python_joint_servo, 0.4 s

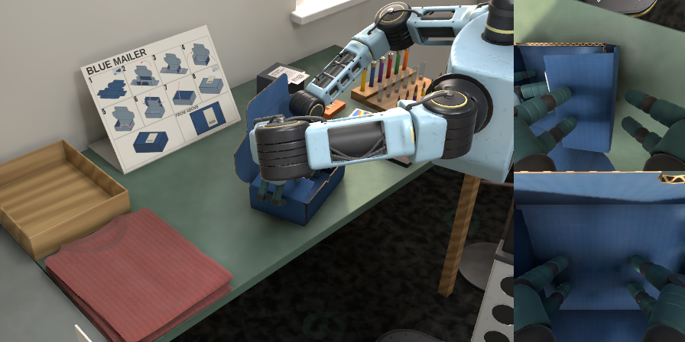R joints 79 13 -115 78 84 -62 -22, 454 -34 815, 0 0 -100, -2 100 0, 69, tips 19 -43 129, 19 42 129, -19 43 129, -19 -43 129. L joints 87 45 -115 104 92 -47 -34, 437 111 882, 2 -33 -94, 0 94 -33, 55, tips 19 34 117, 19 -38 119, -19 -34 117, -19 34 117. Torso joints 758. Base. Camera -128 1197 1807, 41 -70 -58, -86 -51 0
right.servo_j([1.377, 0.228, -2.000, 1.368, 1.467, -1.074, -0.384])
right.gripper.move(0.069)
right.move_thumb(0.019, -0.043, 0.129)
right.move_index(0.019, 0.042, 0.129)
right.move_middle(-0.019, 0.043, 0.129)
right.move_ring(-0.019, -0.043, 0.129)
left.servo_j([1.520, 0.787, -2.003, 1.823, 1.600, -0.827, -0.593])
left.gripper.move(0.055)
left.move_thumb(0.019, 0.034, 0.117)
left.move_index(0.019, -0.038, 0.119)
left.move_middle(-0.019, -0.034, 0.117)
left.move_ring(-0.019, 0.034, 0.117)
torso.move(0.758)
base.move(0.000, 0.000, 0.000)

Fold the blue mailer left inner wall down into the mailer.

right.servo_j([1.353, 0.216, -2.008, 1.333, 1.463, -1.057, -0.399])
right.gripper.move(0.070)
right.move_thumb(0.019, -0.042, 0.130)
right.move_index(0.019, 0.045, 0.130)
right.move_middle(-0.019, 0.043, 0.130)
right.move_ring(-0.019, -0.042, 0.129)
left.servo_j([1.343, 0.881, -1.915, 1.747, 1.863, -0.639, -0.974])
left.gripper.move(0.053)
left.move_index(0.019, -0.039, 0.117)
torso.move(0.757)
